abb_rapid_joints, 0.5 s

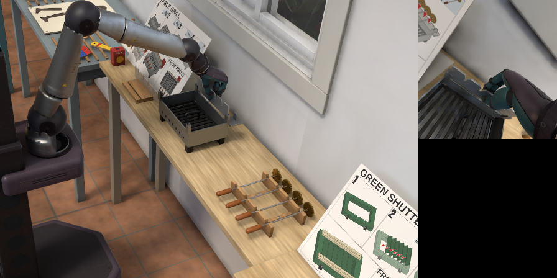R joints 16 21 8 93 7 29 -18, 617 -54 131, 2 -3 -100, 100 6 2, 0, tips 15 40 125, 23 54 125, 5 53 125, -10 43 56, -22 42 51. Torso joints 513. Base. Camera -275 -1458 1171, 43 68 -59, 87 -48 8
MoveAbsJ [15.5,20.7,8.2,92.9,7.0,28.9,-17.9], vmax, fine, tool0;
g_MoveTo 0.0;
Set_thumb [14.6,40.0,124.6];
Set_index [23.4,54.5,124.9];
Set_middle [4.8,53.3,124.9];
Set_ring [-10.0,42.7,56.0];
Set_little [-21.8,41.7,50.7];
Set_torso [513.0];
Set_base [0.0,0.0,0.0];

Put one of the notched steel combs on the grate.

MoveAbsJ [15.8,21.5,8.4,94.0,7.3,27.1,-18.4], vmax, fine, tool0;
Set_thumb [15.0,57.9,117.7];
Set_index [21.9,45.8,121.1];
Set_middle [4.9,43.4,119.6];
Set_ring [-10.1,43.0,56.0];
Set_little [-21.2,41.3,50.9];
